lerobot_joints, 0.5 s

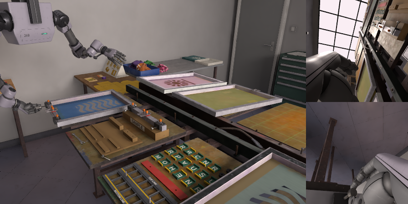R joints -46 3 107 65 -72 100, 87 -75 14, 38 92 0, -43 18 -89, 4, tips 14 32 124, 21 58 125, 5 45 63, -12 42 56, -28 40 51. L joints -24 35 132 -11 -51 4, 427 413 282, 42 53 -74, -90 36 -26, 96, tips 15 12 123, 26 -105 124, 5 -106 125, -16 -106 122, -40 -102 103. Torso joints 707. Base. Camera 1662 -883 668, -54 76 -36, 81 58 0
{"right_j1.pos": -45.8, "right_j2.pos": 3.3, "right_j3.pos": 107.1, "right_j4.pos": 65.3, "right_j5.pos": -71.8, "right_j6.pos": 100.1, "right_grip.pos": 4, "right_thumb_x.pos": 13.7, "right_thumb_y.pos": 32.1, "right_thumb_z.pos": 123.6, "right_index_x.pos": 21.4, "right_index_y.pos": 57.6, "right_index_z.pos": 125.2, "right_middle_x.pos": 5.0, "right_middle_y.pos": 44.8, "right_middle_z.pos": 63.0, "right_ring_x.pos": -11.7, "right_ring_y.pos": 42.0, "right_ring_z.pos": 56.1, "right_little_x.pos": -27.6, "right_little_y.pos": 39.6, "right_little_z.pos": 51.0, "left_j1.pos": -23.9, "left_j2.pos": 34.9, "left_j3.pos": 132.2, "left_j4.pos": -10.6, "left_j5.pos": -51.4, "left_j6.pos": 3.7, "left_grip.pos": 100, "left_thumb_x.pos": 15.0, "left_thumb_y.pos": 12.0, "left_thumb_z.pos": 123.1, "left_index_x.pos": 25.9, "left_index_y.pos": -105.4, "left_index_z.pos": 124.4, "left_middle_x.pos": 5.0, "left_middle_y.pos": -106.2, "left_middle_z.pos": 125.3, "left_ring_x.pos": -16.1, "left_ring_y.pos": -106.3, "left_ring_z.pos": 121.7, "left_little_x.pos": -39.7, "left_little_y.pos": -102.0, "left_little_z.pos": 103.2, "t1.pos": 706.8, "forward.pos": 0.0, "left.pos": 0.0, "turn_left.pos": 0.0}

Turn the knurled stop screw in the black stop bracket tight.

{"right_j1.pos": -26.9, "right_j2.pos": 8.9, "right_j3.pos": 81.7, "right_j4.pos": 90.8, "right_j5.pos": -104.1, "right_j6.pos": 146.0, "right_grip.pos": 0, "right_thumb_x.pos": 16.9, "right_thumb_y.pos": 44.7, "right_thumb_z.pos": 119.9, "right_index_x.pos": 20.3, "right_index_y.pos": 46.0, "right_index_z.pos": 120.1, "right_middle_x.pos": 5.0, "right_middle_y.pos": 44.8, "right_middle_z.pos": 62.9, "right_ring_x.pos": -11.7, "right_ring_y.pos": 43.0, "right_ring_z.pos": 56.1, "right_little_x.pos": -27.6, "right_little_y.pos": 40.6, "right_little_z.pos": 51.0, "left_j1.pos": -23.9, "left_j2.pos": 35.0, "left_j3.pos": 132.2, "left_j4.pos": -10.6, "left_j5.pos": -51.4, "left_j6.pos": 3.8, "left_grip.pos": 100, "left_thumb_x.pos": 15.0, "left_thumb_y.pos": 12.0, "left_thumb_z.pos": 123.1, "left_index_x.pos": 25.9, "left_index_y.pos": -105.4, "left_index_z.pos": 124.4, "left_middle_x.pos": 5.0, "left_middle_y.pos": -106.2, "left_middle_z.pos": 125.3, "left_ring_x.pos": -16.1, "left_ring_y.pos": -106.3, "left_ring_z.pos": 121.7, "left_little_x.pos": -39.7, "left_little_y.pos": -102.0, "left_little_z.pos": 103.2, "t1.pos": 706.7, "forward.pos": 0.0, "left.pos": 0.0, "turn_left.pos": 0.0}
